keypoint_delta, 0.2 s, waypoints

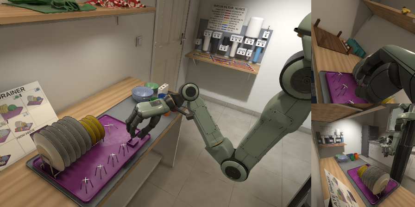R -31 499 584, -40 91 -14, -86 -42 -29, 14, tips 19 40 149, 31 73 150, 8 73 150, -13 48 80. Base. Camera 726, 5 52 85, 100 -9 0

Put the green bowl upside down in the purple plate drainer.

R500500499503502502496498500t500500500m500500500r500500500 B470501440
